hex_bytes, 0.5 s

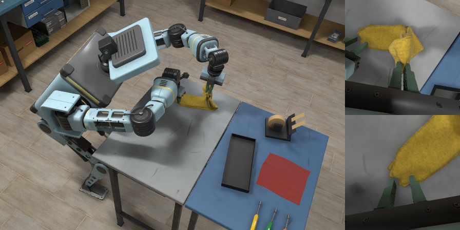R 92 1222 1193, 16 97 20, 80 -1 -60, 30. L 247 1102 1145, -6 100 1, 94 6 -33, 6. Base. Camera 2061, 5 75 66, 100 -6 0

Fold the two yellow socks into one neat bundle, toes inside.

6908AF51566A79D75CBA4800800800800800800F6A800800800
